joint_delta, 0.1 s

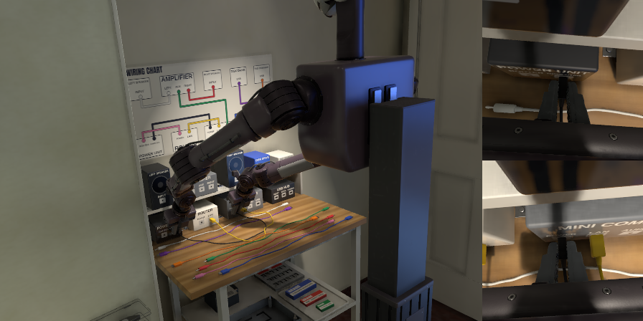R joints 36 -11 -39 37 10 -45 32, 660 16 892, 55 0 -83, 1 -100 0, 10. L joints 51 37 -77 56 -27 -21 89, 660 294 893, 54 0 -84, -1 -100 0, 10. Torso joints 917. Base. Camera -695 850 1565, 81 -52 -27, -56 -82 -7

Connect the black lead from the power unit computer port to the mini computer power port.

R517492502469499521504490 L503491500484515505494490 B500500500
